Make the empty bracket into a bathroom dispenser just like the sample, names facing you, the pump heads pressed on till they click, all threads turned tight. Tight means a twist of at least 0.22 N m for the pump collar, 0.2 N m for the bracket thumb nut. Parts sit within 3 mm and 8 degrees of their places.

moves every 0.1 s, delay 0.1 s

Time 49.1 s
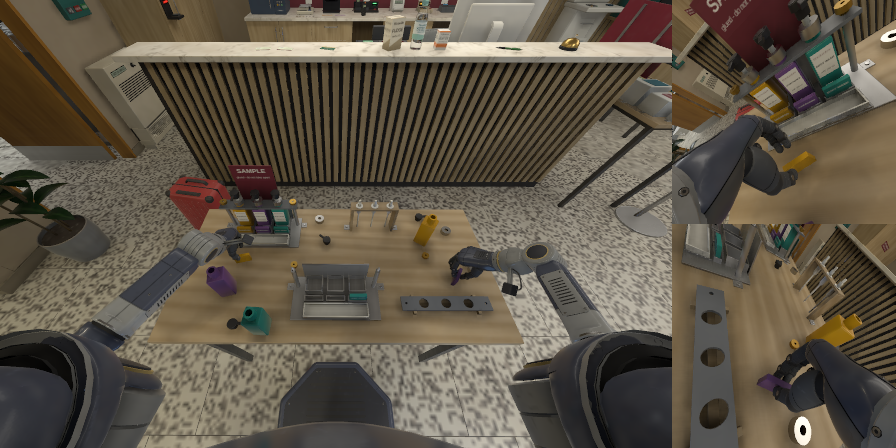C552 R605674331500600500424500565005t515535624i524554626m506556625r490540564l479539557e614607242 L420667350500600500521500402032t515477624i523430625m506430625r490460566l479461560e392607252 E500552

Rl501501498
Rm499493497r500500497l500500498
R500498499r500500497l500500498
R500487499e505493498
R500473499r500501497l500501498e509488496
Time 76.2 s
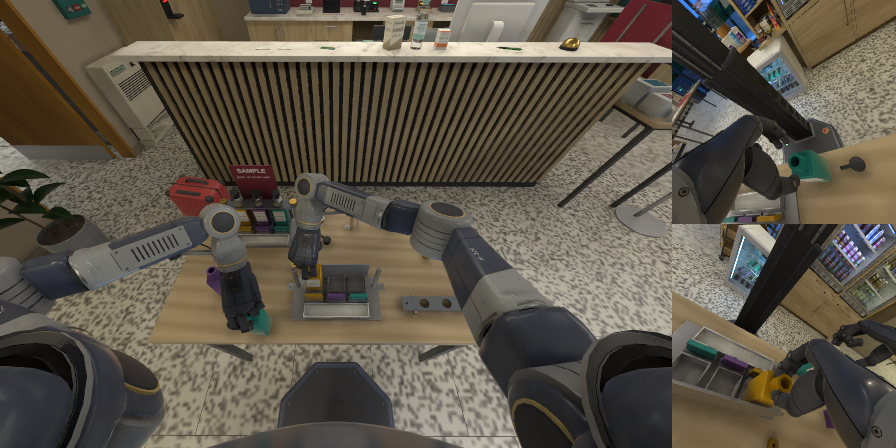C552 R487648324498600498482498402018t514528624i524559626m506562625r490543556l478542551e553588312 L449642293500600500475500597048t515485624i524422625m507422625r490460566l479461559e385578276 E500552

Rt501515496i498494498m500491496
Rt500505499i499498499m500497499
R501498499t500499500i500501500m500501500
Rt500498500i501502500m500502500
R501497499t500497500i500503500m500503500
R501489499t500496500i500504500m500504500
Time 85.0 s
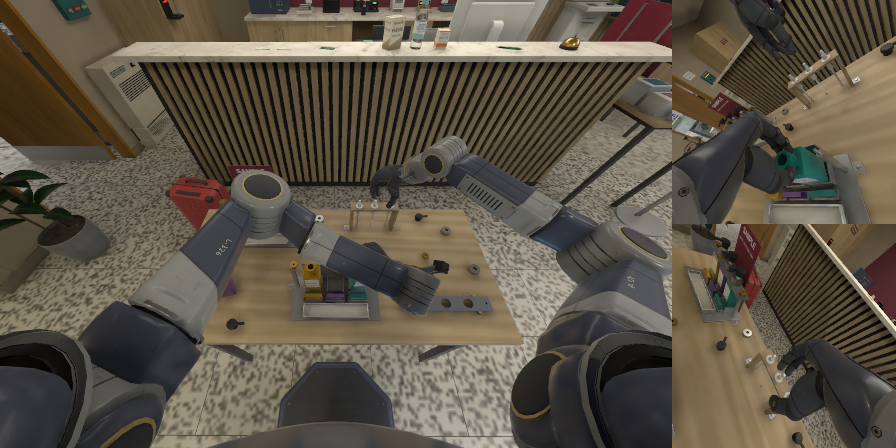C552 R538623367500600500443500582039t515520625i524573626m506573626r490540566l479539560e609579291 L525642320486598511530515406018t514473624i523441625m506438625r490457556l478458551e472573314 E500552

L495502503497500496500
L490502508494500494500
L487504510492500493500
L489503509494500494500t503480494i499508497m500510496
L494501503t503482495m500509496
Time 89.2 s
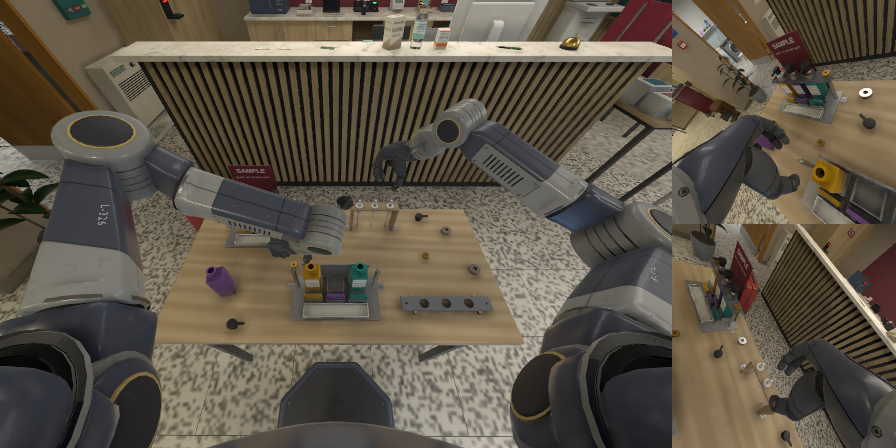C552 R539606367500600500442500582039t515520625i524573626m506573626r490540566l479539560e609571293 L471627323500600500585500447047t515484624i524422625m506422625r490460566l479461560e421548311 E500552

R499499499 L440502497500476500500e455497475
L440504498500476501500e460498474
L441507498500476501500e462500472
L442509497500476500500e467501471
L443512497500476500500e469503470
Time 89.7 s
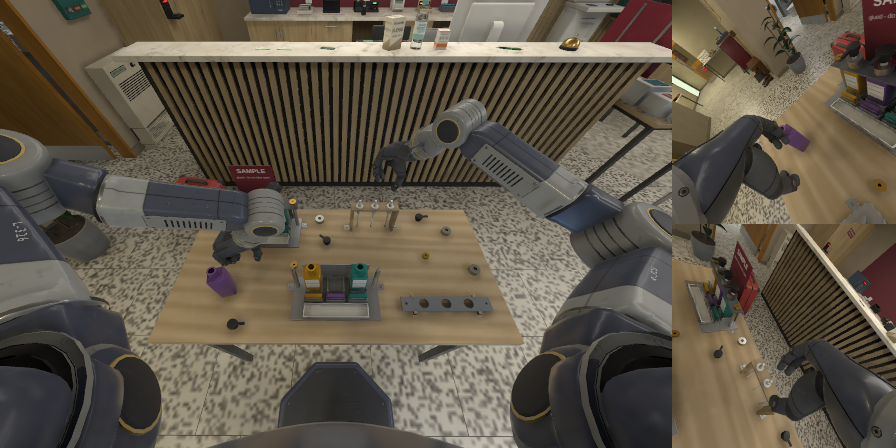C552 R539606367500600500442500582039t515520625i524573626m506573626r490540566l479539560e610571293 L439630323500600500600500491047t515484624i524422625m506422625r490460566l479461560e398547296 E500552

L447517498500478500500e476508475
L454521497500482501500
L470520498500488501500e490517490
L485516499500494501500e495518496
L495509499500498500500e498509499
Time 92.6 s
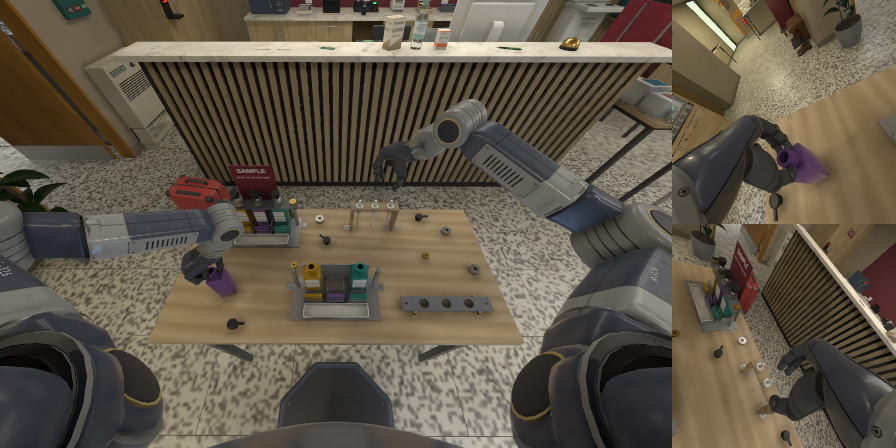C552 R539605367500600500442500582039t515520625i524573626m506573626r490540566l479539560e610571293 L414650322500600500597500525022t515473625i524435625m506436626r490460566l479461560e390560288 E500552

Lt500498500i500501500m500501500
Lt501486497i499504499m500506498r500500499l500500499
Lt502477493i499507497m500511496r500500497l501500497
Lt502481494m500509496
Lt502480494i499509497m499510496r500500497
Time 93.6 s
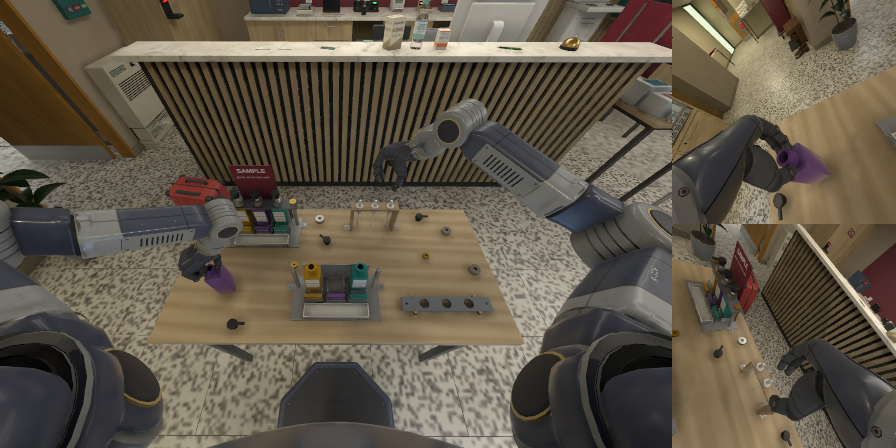C552 R539605367500600500442500582039t515520625i524573626m506573626r490540566l479539560e610570293 L416642322500600500599500516019t515471624i523437625m506437625r491460560l480461554e390551286 E500552

L523464498500536500500t502476492i498512496m500512495r500499498e497479489
L525471499500538500500t502474490i498513495m499513494l500499499e490496484
L524476500500539500500t502473490m499514494r499499499l500499499e487503481
L524480500500540500500r499499499e487502479
L525482499500540500500t503473490l500499499e487502477
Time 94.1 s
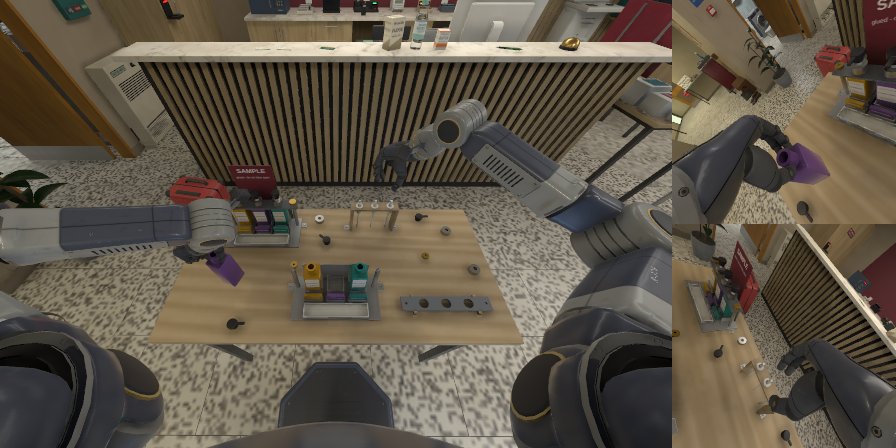C552 R539605367500600500442500582039t515520625i524573626m506573626r490540566l479539560e610571293 L429625322499600500585500448018t515471624i524437625m506437625r490460557l479460552e385547278 E500552

L525483499501539500500e488504475
L524485499501539500500r500499499l500499499
L524487499500540500500
L525488499500540500500
L525489499500539499500r500498499e492504474
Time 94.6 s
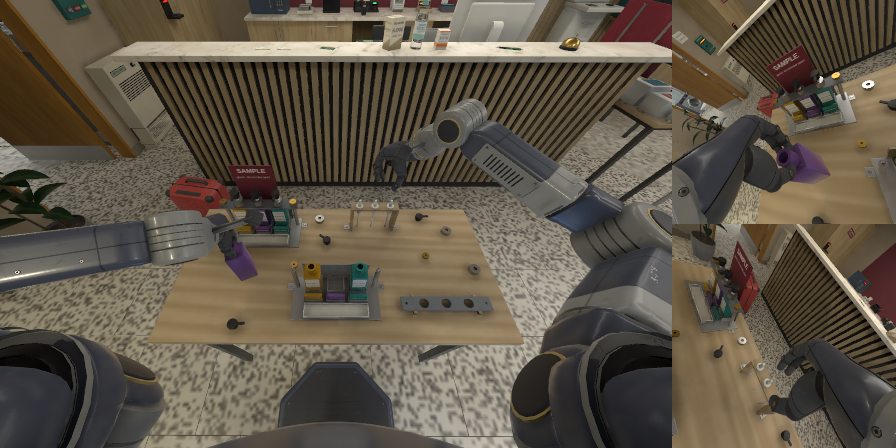C552 R539605367500600500442500582039t515520625i524573626m506573626r490540566l479539560e610571293 L442617323499600501525501403018t515471624i524438625m506437625r490458556l478459551e380545264 E500552

L524490499500539499500
L524490500500540499500
L524491500500539499500e499498494
L524491500500538499500e499505502
L524492500500538499500e499518511
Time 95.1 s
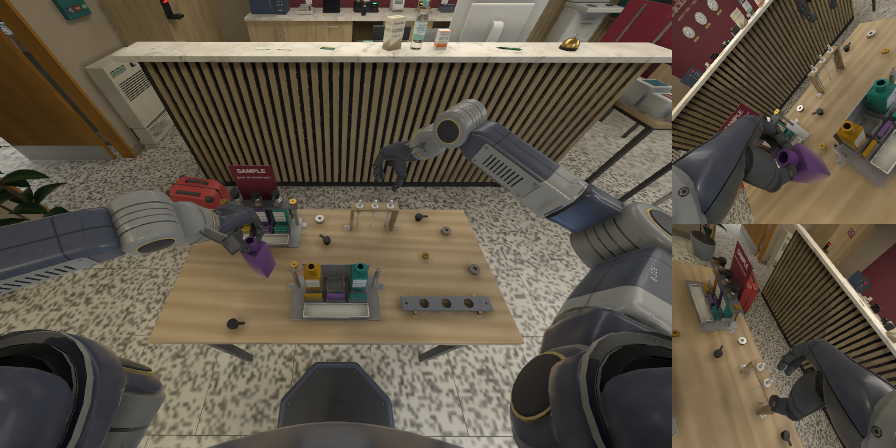C552 R539605368500600500442500582039t515520625i524573626m506573626r490540566l479539560e610571293 L456612323499600501452501412018t515471624i524438625m506437625r490457556l478459551e378545258 E500552

L525493501500539499500
L525494500500540499500
L525494499500540499500
L525495499500540499500e513525541
Re499499501 L525496500500540500500e520518544
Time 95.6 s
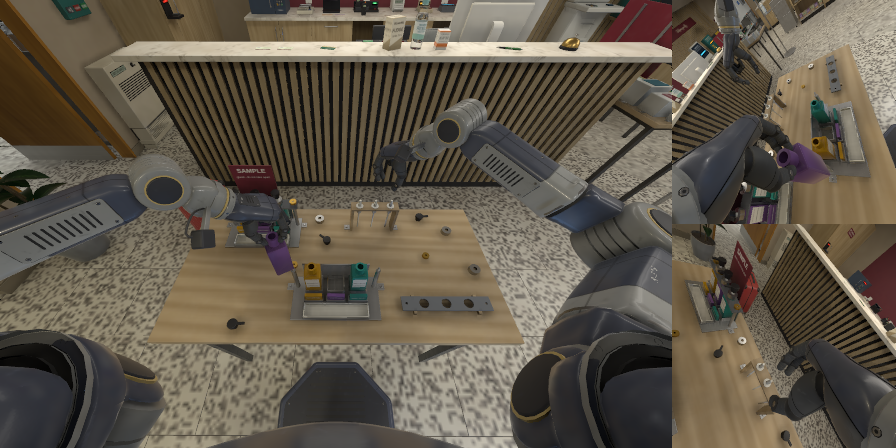C552 R539605368500600500442500582039t515520625i524573626m506573626r490540566l479539560e610570293 L470608323501600500405502468018t515471624i524438625m506437625r490457556l478459551e382560274 E500552

L525496500500540500500e524513546
L525497499500540500500e531511547
L525497499501540500500e535509545
L525499499500540500500e539504543
L524500499500540500500e546501542
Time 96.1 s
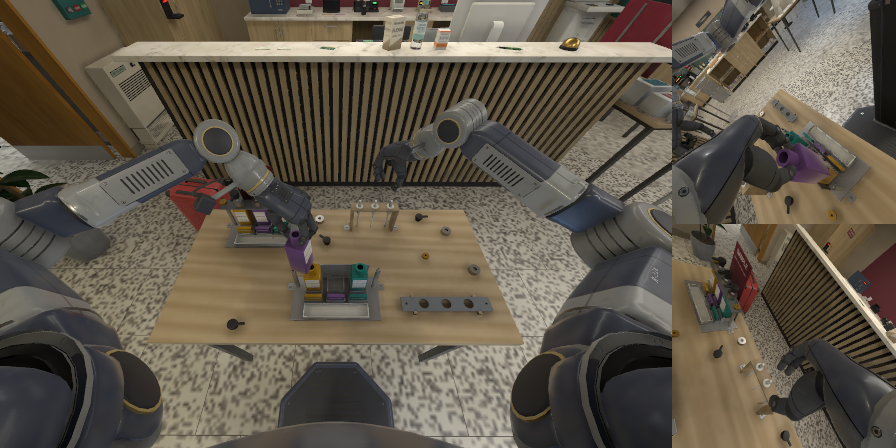C552 R539606367500600500442500582039t515520625i524573626m506573626r490540566l479539560e610571293 L483607323502600499410502543018t515471624i524438625m506437625r490457556l478459551e399565298 E500552

L524499500500539500500e548495537
L525502500500539500500e552493533
L525504499500539500500e554494528
L525507499500539500500e557499523
L523512499500538500500e558502518
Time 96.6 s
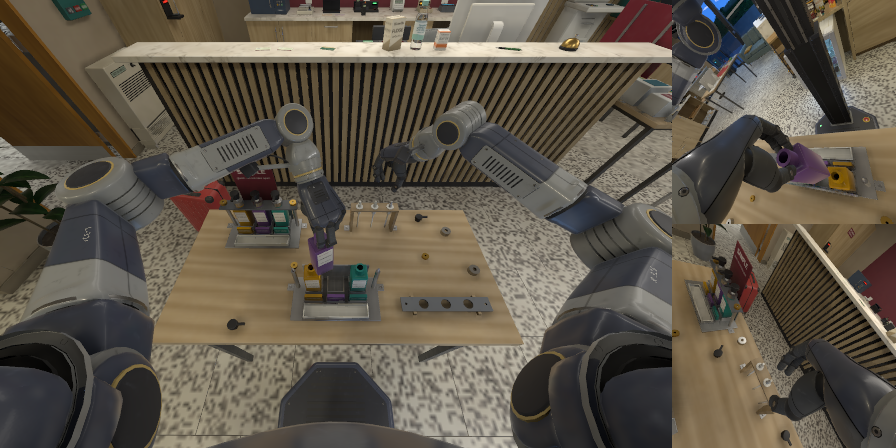C552 R539606367500600500442500582039t515520625i524573626m506573626r490540566l479539560e610571293 L497609323501600497465503593018t515471624i524438625m506437625r490457556l478459551e428563315 E500552

L517527499500528500500e543509510
L509543499501516500500e526518504
L502551499501507500500e513523500
L499551499e507524498
L499541499e504521497
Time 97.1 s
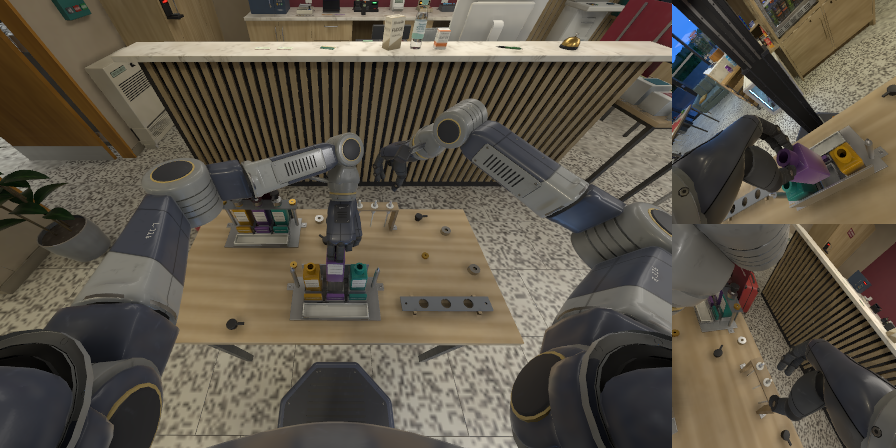C552 R539605367500600500442500582039t515520625i524573626m506573626r490540566l479539560e609571293 L503629323499600497501503600018t515471624i524438625m506437625r490457556l478459551e441572317 E500552

L499526499e503513498
L499513499e502505499
L499505499
L499501499
hold
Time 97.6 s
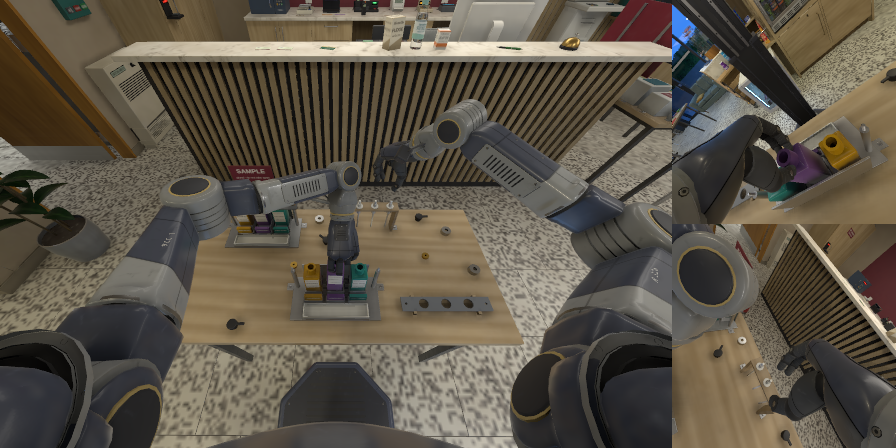C552 R539606367500600500442500582039t515520625i524573626m506573626r490540566l479539560e610571293 L503640323499600497501503600018t515471624i524438625m506437625r490457556l478459551e442576316 E500552

hold
hold
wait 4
L503500495505499503500
L506502492510498506500
L506504492509499506500t504473489i497513495
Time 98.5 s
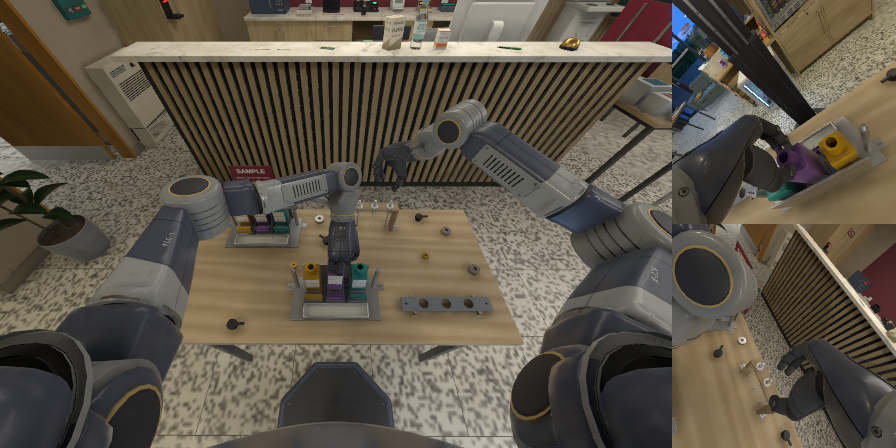C552 R539606367500600500442500582039t515520625i524573626m506573626r490540566l479539560e610571293 L504640322496600502500498600018t515471624i524438625m506437625r490457556l478459551e443575316 E500552

L505506494505500504500
L504504494
L504501494
L504500494
L503500495
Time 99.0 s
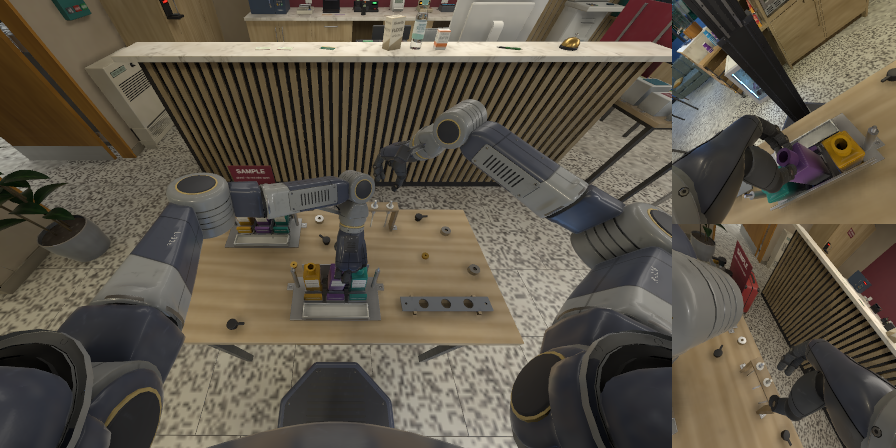C552 R539606367500600500442500582039t515520625i524573626m506573626r490540566l479539560e609571293 L507642320491599509499491600018t516470624i523437625m506437625r490457556l478459551e445575317 E500552

L498501500498500498500
L493502505495500495500t502474491i498515495m500514493
L488504509493500493500
L487505510493500493500
L491503507495500495500
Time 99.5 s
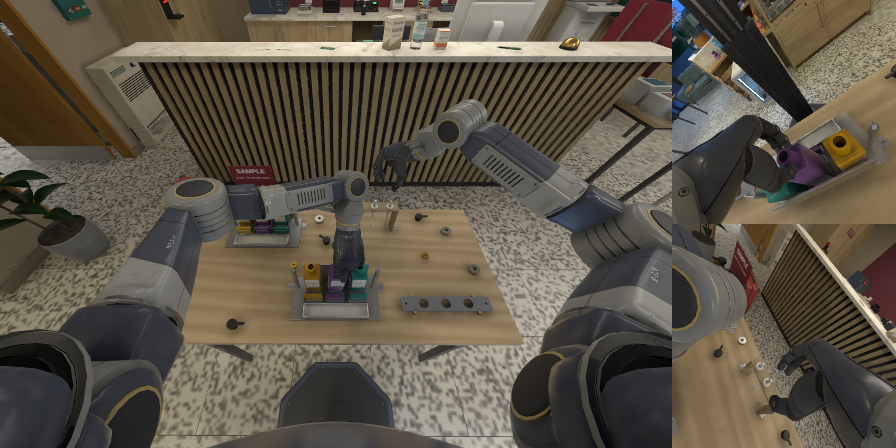C552 R539606367500600500442500582039t515520625i524573626m506573626r490540566l479539560e609571293 L504644322499600502499498600019t516471624i524437625m507437625r490457556l478459551e442579316 E500552

hold
hold
hold
L499504499e503498501
L498508500
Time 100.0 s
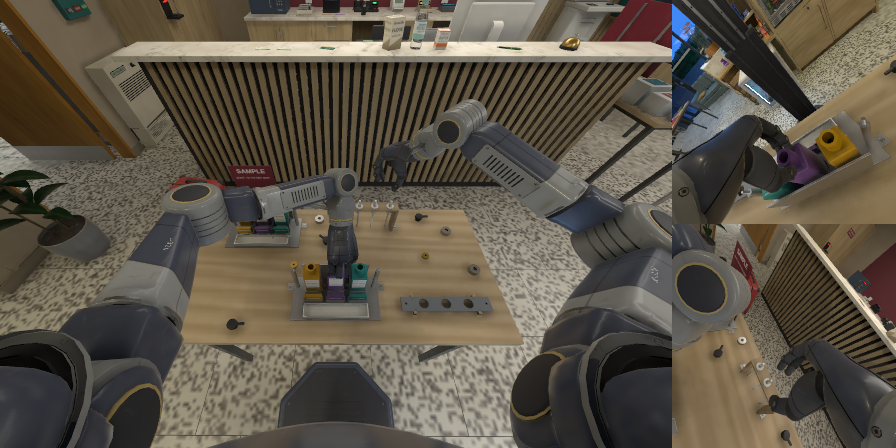C552 R539606367500600500442500582039t515520625i524573626m506573626r490540566l479539560e609571293 L503645323502600499499501600019t516471624i524438625m507437625r490457556l478459551e441579316 E500552

L498508501499500499500
L497508500
hold
hold
hold
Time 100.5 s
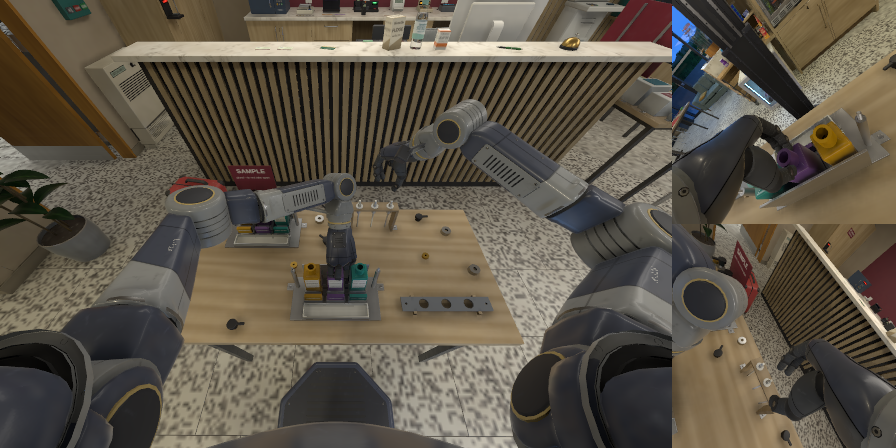C552 R539606367500600500442500582039t515520625i524573626m506573626r490540566l479539560e610571293 L503648324502600498499502600019t516471624i524438625m507438625r490457556l478459551e442580315 E500552

Lt501486496i499507498m499507497
Lt500501500i500501500m500501500
L499498499t500501500i500498500m500499500
L500496499t500502500i500497500m500497500
L500489499t500502500i500496500m500496500
L499481499501500501500t500507500i500492500m500491500r500501502l500501501
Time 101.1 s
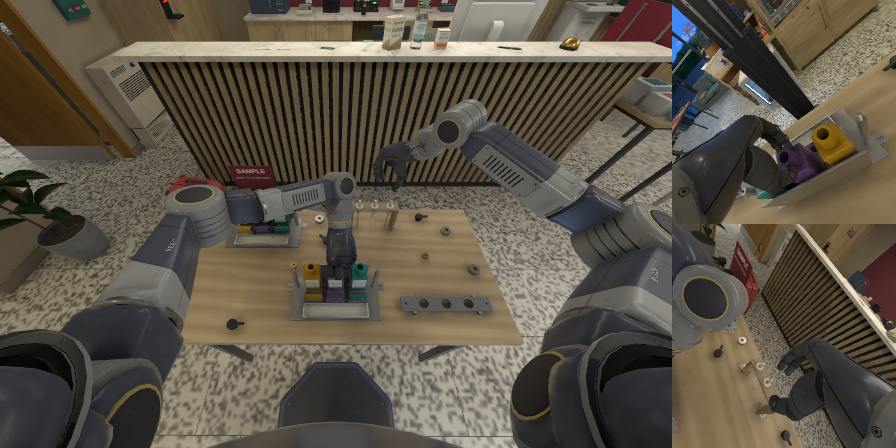C552 R539606367500600500442500582039t515520625i524573626m506573626r490540566l479539560e610571293 L503646324502600498499502600025t516474624i524434625m507434625r490457556l478459551e441580315 E500552

L499480499502500502500r500504503l501503503
L500485498502500502500t500504500r500501505l500502505
L499490498r500501504
L499495499i500499500r500500507l500500503
Lm499500500r500501505l500499503
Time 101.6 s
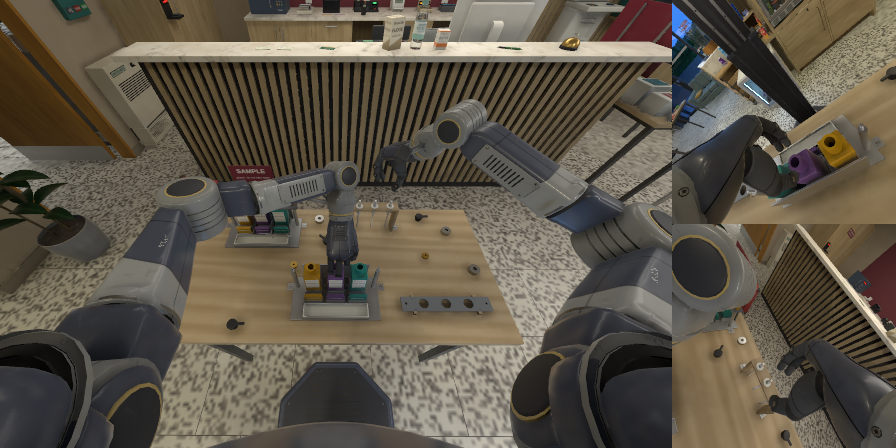C552 R539606367500600500442500582039t515520625i524573626m506573626r490540566l479539560e610571293 L503639324500600500499500600038t515480624i524427625m507427625r490459562l478461556e441576316 E500552

hold
Lr500500502l501500502
hold
R501500497500501500500t500497500i500504500m500504500 L499497499
R507501490500503500500t500488500i500512500m500512500 L498486499500498500500l500500501e498490502
R515503481500506500500t500486500i500514500m500514500 L497473500500494500500
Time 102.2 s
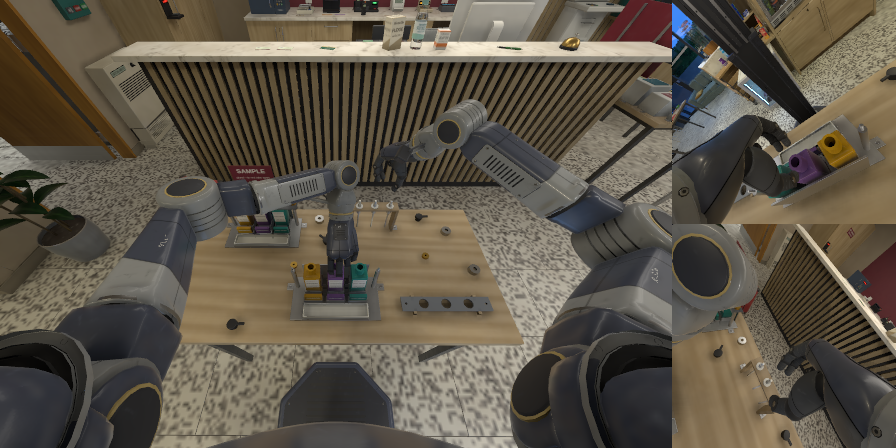C552 R540606366500600500443500582042t515519625i524575626m506575626r490540566l479539560e611571291 L503638324500600500499500600038t515480624i524427625m506427625r490460566l479461559e440574316 E500552

R524507469500509500500 L492461504501484500500
R531511461500511500500e526509460 L487454507500474500500e467483495
R534514458500512500500e525510454 L483458509500467500500e461483491
R535517458500512500500e521513450 L481465511500463500500e459487486
R535521458499512499500 L480472512500461499500e458490483
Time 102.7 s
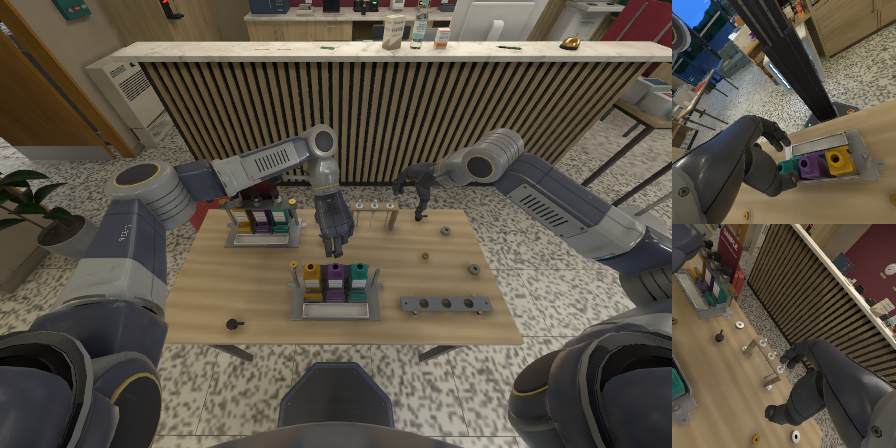C552 R555612348499600501461499592067t515506625i524588626m506588626r490540566l479539560e624576268 L497617328500600501456499590038t515480624i524427625m506427625r490460566l479461559e422565313 E500552

R534523459499512499500 L480476512500460499500e458491479
R532526460499511500500 L480480511500461500500e462491477
R532529462500511500500 L480483511500461500500e464491476
R531533464500510499500 L480486511500461500500e468489475
R528537466499510499500 L481487512500461500500e470486473
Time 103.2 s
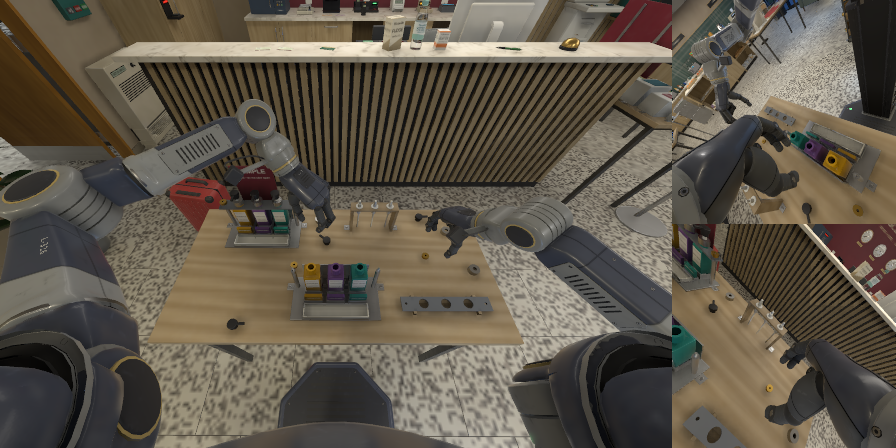C552 R574626327499600501482499598067t515506625i524588626m506588626r490540566l479539560e625587234 L486605335499600501406499535038t515480624i524427625m506427625r490460566l479461559e401559300 E500552

R525541469499509500500e484511449 L481489512500461499500e474484473
R523544473500508500500e493489461 L480492512500461499500e478482473
R520548477500507500500e505470481 L481494512500460500500e483477475
R516551481500505500500e508473496 L481496511500460500500e487479478
R512552486500504500500e503494503 L482500511500461500500e490494484
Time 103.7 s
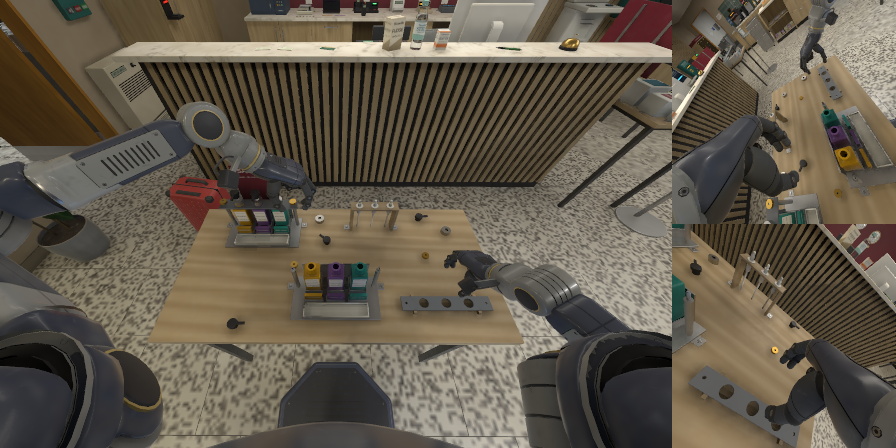C552 R587651312500600500497500600067t515506625i524588626m506588626r490540566l479539560e623581217 L476600343499600500408500461038t515480624i524427625m506427625r490460566l479461559e390549286 E500552

R507548490e498511504 L483504511500463500500e492503491
R502536495500501500500e496516503 L486508509500471499500e496507496
R501522497e496513503 L490511506500480499500e498504499
R500511498e499506503 L495509502500489500500e500501501
R500505499e501501504 L498505499
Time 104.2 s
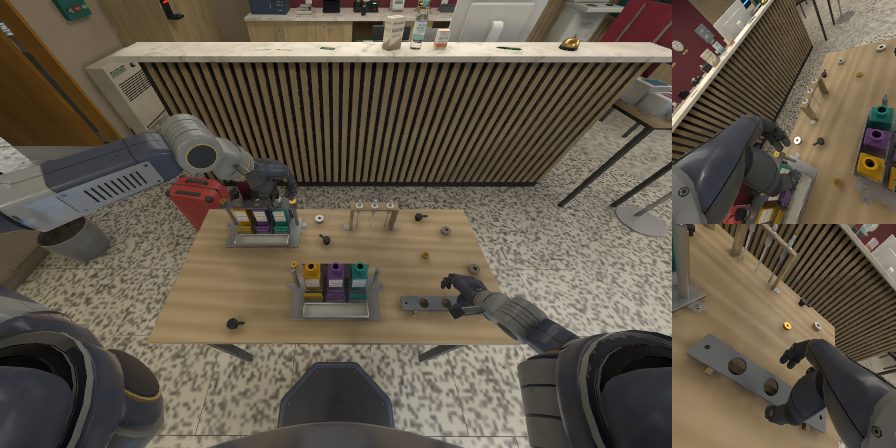C552 R590671308500600500500500600067t515506625i524588626m506588626r490540566l479539560e622586218 L469604348501600500441500419038t515480624i524427625m506427625r490460566l479461559e387550283 E500552

Re501499504
hold
hold
hold
R499506499t500505500i500496500m500495500e501502504
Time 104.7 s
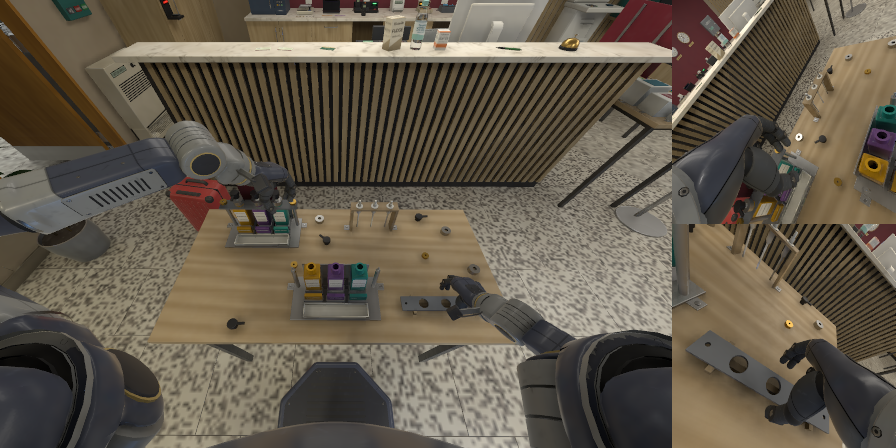C552 R590673309500600500500500600067t515506625i524588626m506588626r490540566l479539560e622586219 L468605348500600500442500418038t515480624i524427625m506427625r490460566l479461559e387551283 E500552

R499512499e501504507
R499512499t500505500i500496500m500495500e500505505
R499509499t500504500i500495500m500495500
R500505499t500504500m500495500
R500502499t500504500i500495500m500494500
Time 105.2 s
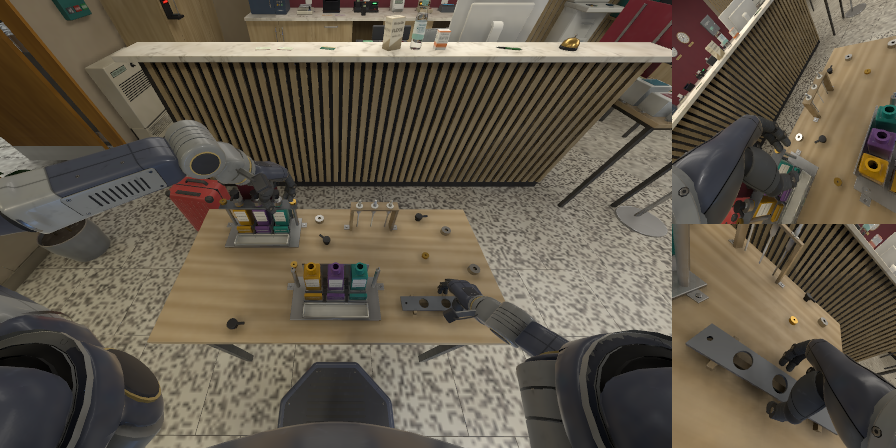C552 R590678308500600500500500600053t515512625i524581626m506580626r490540566l479539560e621588221 L468605348500600500442500418038t515480624i524427625m506427625r490460566l479461559e387551283 E500552

R500501499t500504500i500495500m500494500
Rt500504500i500495500m500494500
Rt500504500i500494500m500494500
Rt500504500i500494500m500494500
Rt500499500i500494500m500499500
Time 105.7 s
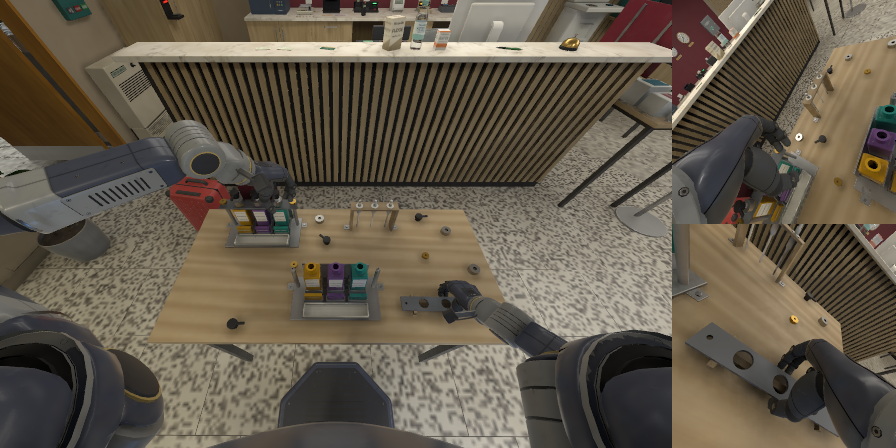C552 R590678308500600500500500600042t515516625i524573626m506573626r490540566l479539560e621589221 L468605348500600500442500418038t515480624i524427625m506427625r490460566l479461559e387551283 E500552

Ri500497500m500500499
Rt500513498i499495499m500493498r500501499l500500499
Rt502526494i498490497m500487495r500500497l500500497
Rt503535491i498485496m499484495l501500497
Rt503533491m499484494r500500497
R499497499i498484496m499483494r500500497l501501497 L500501499501502500500t500503500i500497500m500497500
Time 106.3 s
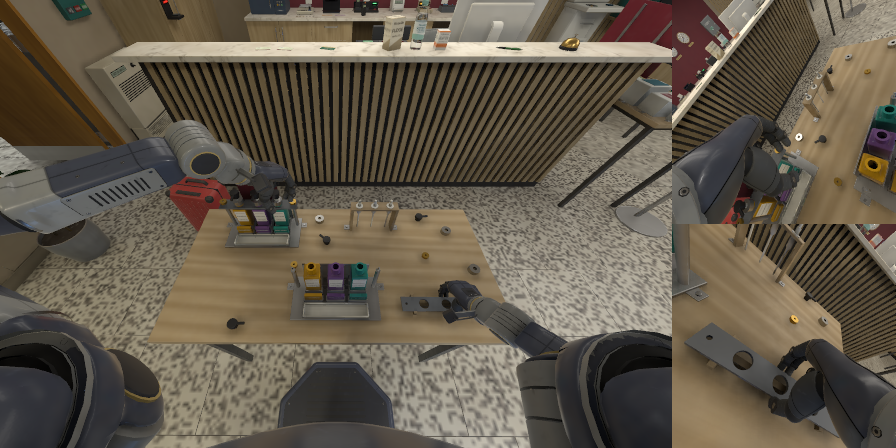C552 R590678308500600500500500600038t515518624i524571625m506571625r490540563l479539557e621589221 L468605348500600500442500418038t515480624i524427625m506427625r490460566l479461559e387551283 E500552

R499486499 L499509498500512500500
R499473499r500500497 L498519496500523500500
R496459500t502533490r500500497l500500498 L497529495500531500500
R490449501 L496536495500536500500
R478449503r500501497l500500498 L497543495500538500500e509541508
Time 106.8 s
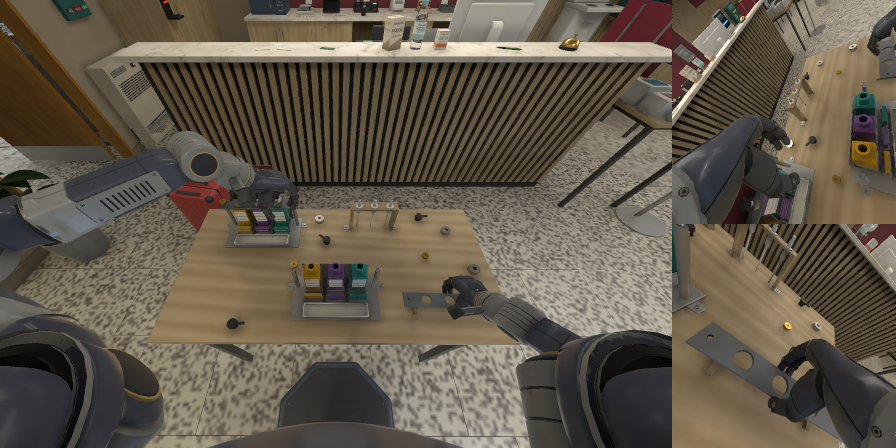C552 R589664309500600501501499600038t515518624i523571625m506571625r491540559l479540554e625577221 L468615347500600500416500446044t515483624i524424625m506424625r490460566l479461559e387567284 E500552

R465454506 L498549494501538500500e514538511
R456461508 L498554495501535500500e517536512
R451468508i499484496r499501499l500501499e503519543 L498557496500531500500e521533512
R447474509e499527557 L498558496500525500500e522528512
R445478509e491532568 L498558497501520500500e521526510
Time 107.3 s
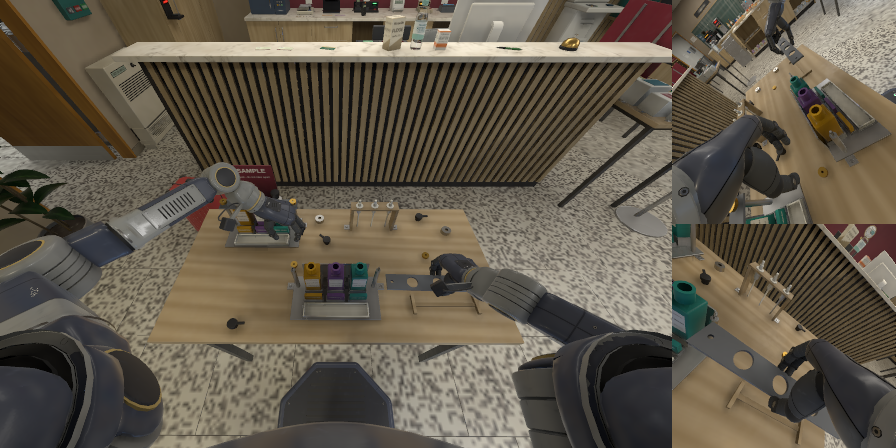C552 R567642313500600500500500600038t515518624i523571625m506571625r490541557l479540552e627582239 L467645344500600499400500507044t515483624i524424625m506424625r490460566l479461559e396586290 E500552

R444482509r500502499l500501499e480534576 L499555498501514500500e521525507
R443485509e468532579 L499550498501509500500e519522505
R441489509e457527578 L499537498
R441493509e448521571 L499523499501501501500
R440496509e442516561 L499511499
